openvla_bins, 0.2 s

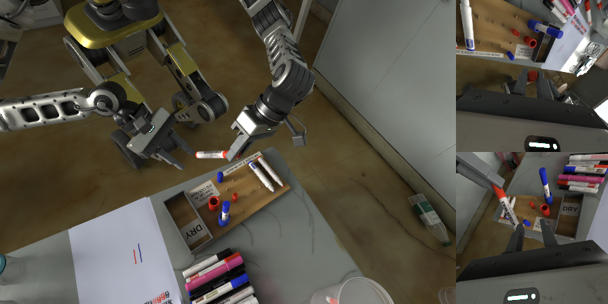R -106 14 588, 68 60 43, -49 80 -34, 34. L 16 5 566, -50 66 56, -63 17 -76, 18. Base. Camera 670, 4 -53 -85

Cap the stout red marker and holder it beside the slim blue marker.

108 148 131 123 127 153 78 123 134 122 114 151 120 0 128 128 128
